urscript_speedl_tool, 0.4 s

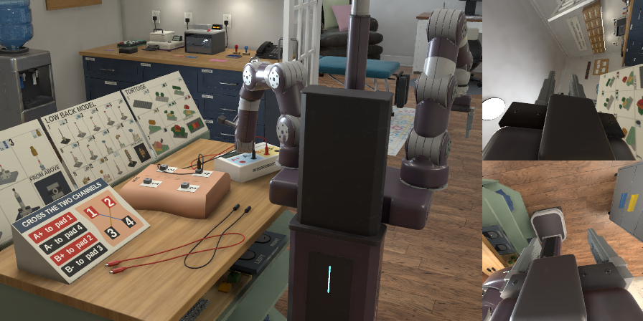R 667 546 1733, 0 100 0, 92 0 -40, 94. L 16 541 2100, 1 -47 88, -47 77 42, 30. Base. Camera 1600, 0 35 94, 100 0 0

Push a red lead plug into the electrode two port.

speedl(in_tool([-0.001, -0.001, 0.000, 0.00, 0.00, 0.00]), a=5) # right
rq_move(0) # right
speedl(in_tool([-0.040, 0.075, 0.006, 0.18, 0.77, 0.71]), a=5) # left
rq_move(173) # left
set_base([0.000, 0.000, 0.000])
